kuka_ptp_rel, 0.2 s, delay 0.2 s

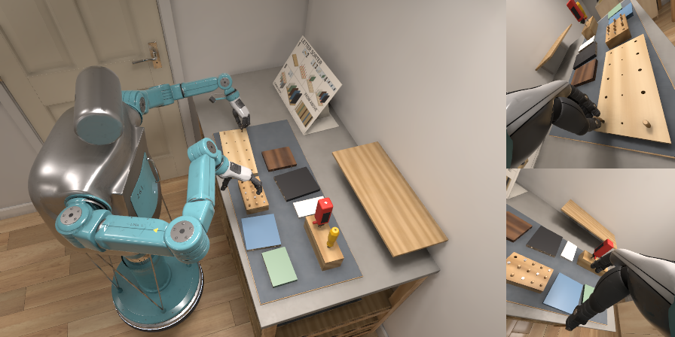R joints 104 16 -89 111 -119 94 -86, 462 1 257, 0 0 -100, 100 0 0, 96, tips 15 -12 123, 21 106 124, 4 106 125. L joints 7 56 13 83 83 -74 -53, 431 503 63, 0 0 -100, -79 61 0, 1, tips 15 -37 124, 24 -54 125, 7 -51 125. Torso joints 325. Base. Camera 529 -694 1219, -2 63 -78, 100 4 0

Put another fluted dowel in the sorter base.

L: PTP_REL {A1 0.00, A2 -0.35, A3 -0.27, A4 -0.33, A5 -0.20, A6 0.37, A7 -0.38}
L: GRIP(0.0)
